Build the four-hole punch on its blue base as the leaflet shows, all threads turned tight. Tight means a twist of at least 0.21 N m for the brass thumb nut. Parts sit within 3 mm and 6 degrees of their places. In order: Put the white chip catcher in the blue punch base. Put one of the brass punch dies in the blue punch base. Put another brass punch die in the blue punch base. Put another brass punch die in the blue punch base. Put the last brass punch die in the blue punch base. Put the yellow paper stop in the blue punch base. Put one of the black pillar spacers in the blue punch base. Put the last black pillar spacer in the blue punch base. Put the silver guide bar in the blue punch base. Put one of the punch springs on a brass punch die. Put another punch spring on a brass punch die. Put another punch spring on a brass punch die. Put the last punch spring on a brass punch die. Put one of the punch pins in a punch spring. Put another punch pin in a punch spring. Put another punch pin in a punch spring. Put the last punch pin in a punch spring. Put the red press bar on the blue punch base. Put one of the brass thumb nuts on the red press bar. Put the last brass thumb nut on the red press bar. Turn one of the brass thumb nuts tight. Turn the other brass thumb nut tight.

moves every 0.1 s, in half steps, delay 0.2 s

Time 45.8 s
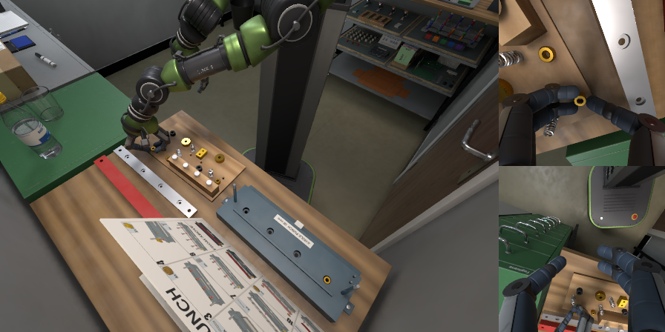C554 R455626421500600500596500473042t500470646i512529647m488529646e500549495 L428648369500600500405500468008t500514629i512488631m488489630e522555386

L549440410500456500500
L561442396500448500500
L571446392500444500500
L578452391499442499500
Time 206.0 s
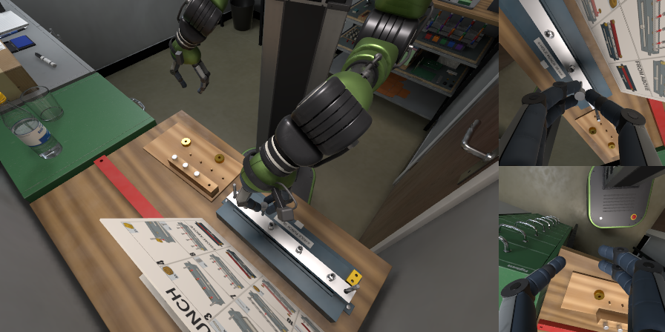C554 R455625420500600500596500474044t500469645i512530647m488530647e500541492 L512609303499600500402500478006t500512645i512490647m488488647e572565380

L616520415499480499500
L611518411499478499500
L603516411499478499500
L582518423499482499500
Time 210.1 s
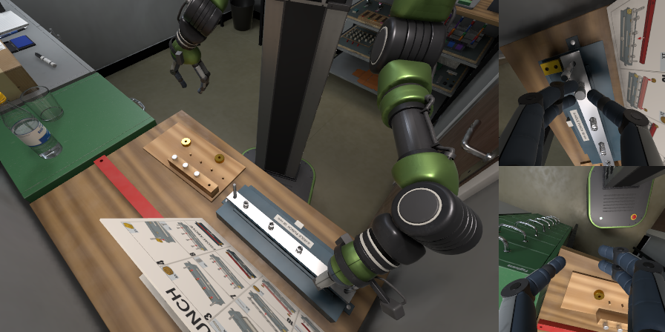C554 R455625420500600500596500474044t500469645i512530647m488530647e500541492 L545627276501600502409502458015t500517645i512486647m488484647e576562366

hold
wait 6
L499480504
L493460507
L469448531500498500500
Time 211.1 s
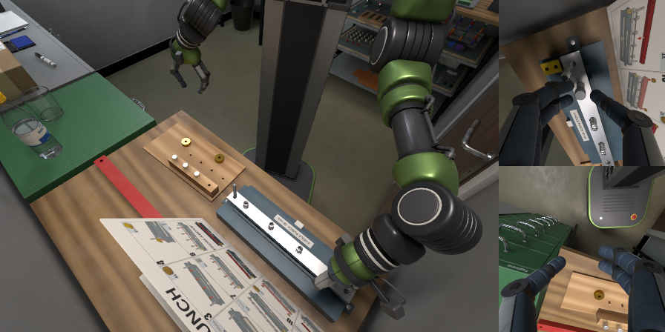C554 R455625420500600500596500474044t500469645i512530647m488530647e500541492 L545627276501600502409502458022t500520645i512481647m488481647e576562366

L443448556500496500500
L418452580500496500500
L407456591
L401460596
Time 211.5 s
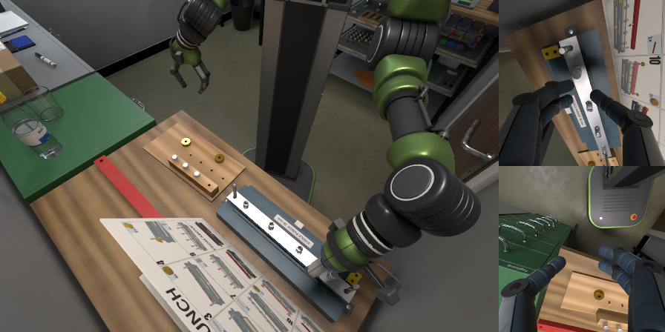C554 R455625420500600500596500474044t500469645i512530647m488530647e500541492 L539619281501600502410502457022t500520645i512481647m488481647e576563370

L398464596499504501500
L398468596499508501500
L398472596499512501500
L396478596501516501500
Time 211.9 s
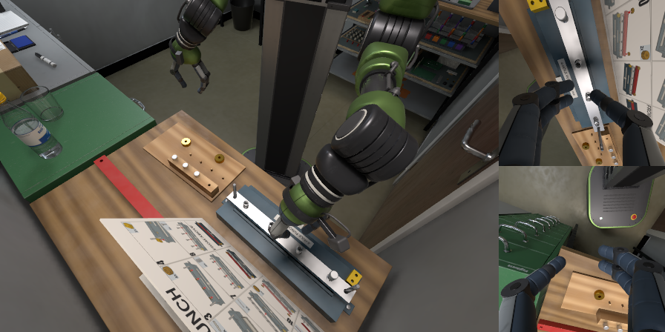C554 R455625420500600500596500474044t500469645i512530647m488530647e500541492 L523613296501600502410502457022t500520645i512481647m488481647e575565379

L394486598501520501500
L391498595501522501500
L391508592499524501500
L391522589499524501500
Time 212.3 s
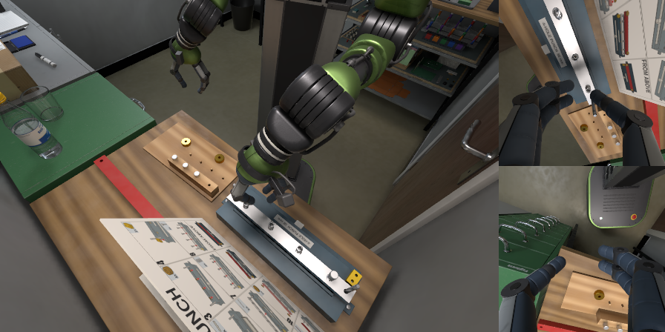C554 R455625420500600500596500474044t500469645i512530647m488530647e500541492 L508610310501600501407501464022t500520645i512481647m488481647e574566384

L391532586500522503500
L393544582500518503500
L396554579500514503500
L397562575
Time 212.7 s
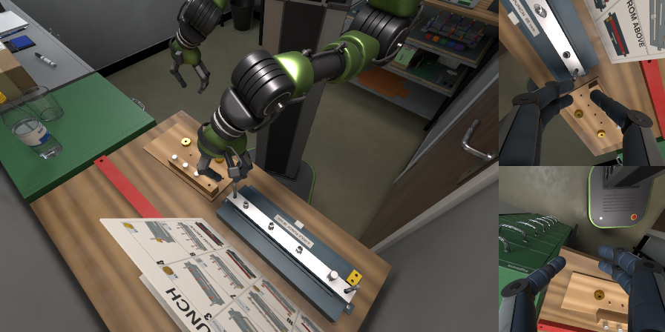C554 R455625420500600500596500474044t500469645i512530647m488530647e500541492 L490613324501600500403501476022t500520645i512481647m488481647e570566385

L403568570
L424566554
L449558539
L473538521
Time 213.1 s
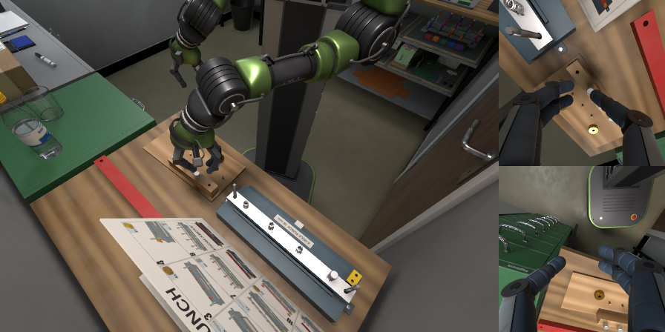C554 R455625420500600500596500474044t500469645i512530647m488530647e500541492 L471624338501600500402501482022t500520645i512481647m488481647e563564384

hold
L497506503
hold
hold
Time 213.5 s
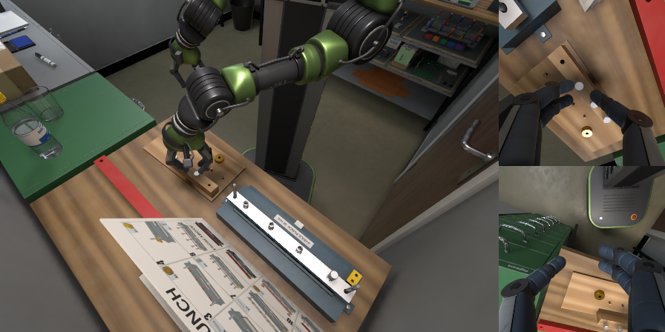C554 R455625420500600500596500474044t500469645i512530647m488530647e500541492 L465630341500600500402500482022t500520645i512481647m488481647e559563384

hold
hold
hold
L504500499
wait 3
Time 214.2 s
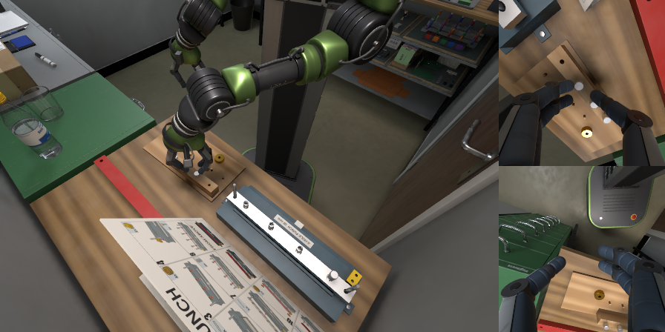C554 R455625420500600500596500474044t500469645i512530647m488530647e500541492 L466630341500600500402500482022t500520645i512481647m488481647e559563384

hold
L503512500
L503526500500498500500
L503534500
L501532499
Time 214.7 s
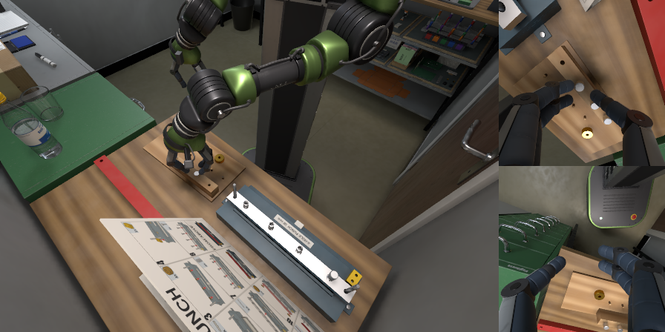C554 R455625420500600500596500474044t500469645i512530647m488530647e500541492 L466631341500600500402500482022t500520645i512481647m488481647e559563384

L501524501
hold
L501504501
hold
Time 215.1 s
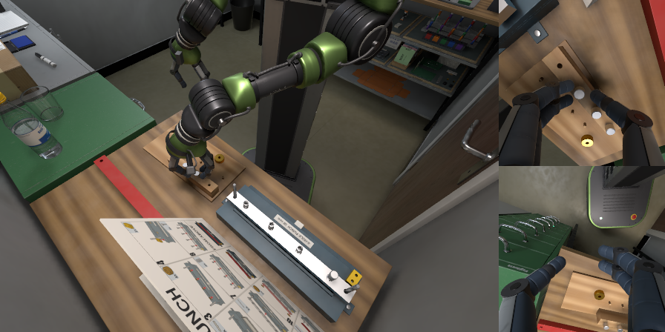C554 R455625420500600500596500474044t500469645i512530647m488530647e500541492 L466636341500600501402500481022t500520645i512481647m488481647e558563383

hold
Lt500496500i500505500m500506500
hold
Lt500496500i500505500
Lt500496500i500505500m500506500
Lt500496500i500505500m500506500
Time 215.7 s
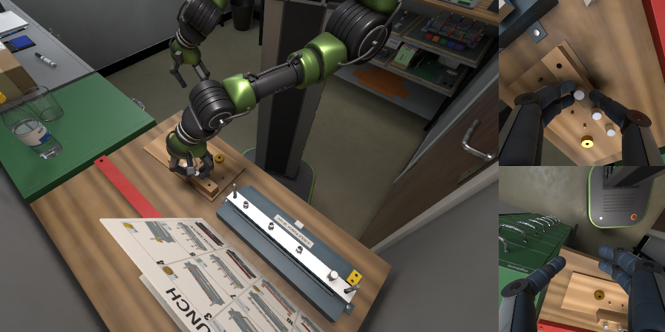C554 R455625420500600500596500474044t500469645i512530647m488530647e500541492 L466637341500600500402500481016t500518645i512484647m488484647e558563383

Lt500496500i500505500m500506500
Lt500496500i500503500m500500499
Lt500498499i500502499m500503498
Lt500496498i500503498m500505498
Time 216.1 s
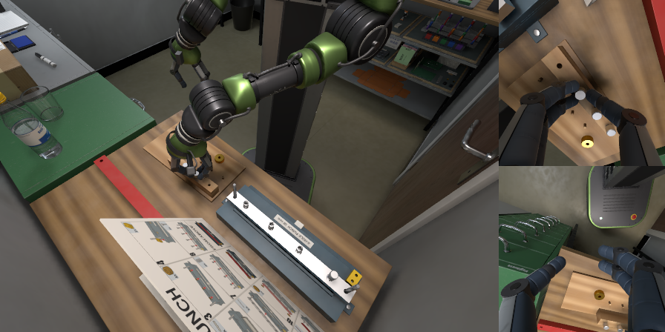C554 R455625420500600500596500474044t500469645i512530647m488530647e500541492 L466637341500600500402500481008t500514645i512488647m488489648e558563383

Lt500498498m500505498
L503490500t500498499m500504499
L503474500i500502499m500503499
L501456499
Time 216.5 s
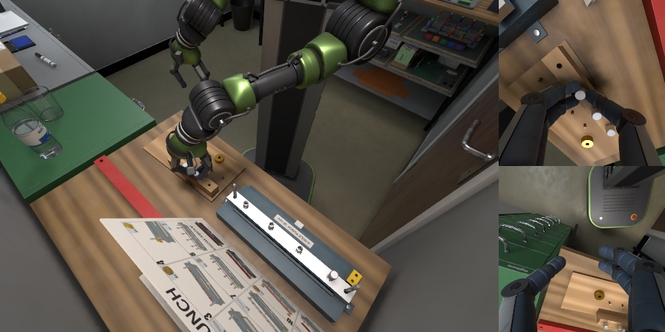C554 R455625420500600500596500474044t500469645i512530647m488530647e500541492 L466637341500600500402500481006t500513645i512489647m488490647e558563383

L501442499
L511434486
L527430462
L550434434500498500500
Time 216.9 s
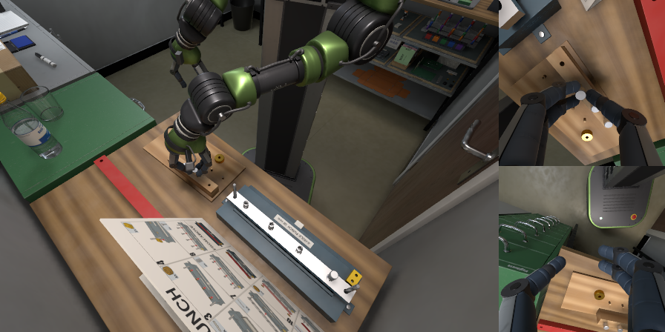C554 R455625420500600500596500474044t500469645i512530647m488530647e500541492 L466632341500600500402500481007t500514645i512489646m488490647e559563384

L570442415
L587454403499496499500
L597464402
L604474404499496499500
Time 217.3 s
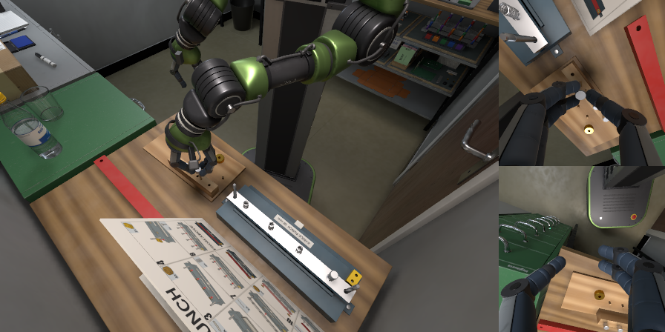C554 R455625420500600500596500474044t500469645i512530647m488530647e500541492 L471622334500600500402500481007t500514645i512489646m488490647e562564383

L610480407
L614486411500498500500
L618492415
L621494418
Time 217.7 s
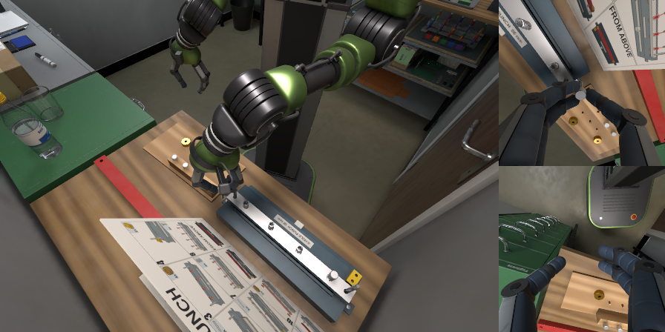C554 R455625420500600500596500474044t500469645i512530647m488530647e500541492 L488616316500600500402500479007t500514645i512489646m488490647e567564381

L624496421
L625494425499502499500
L625494428499504499500
L611498436499506499500
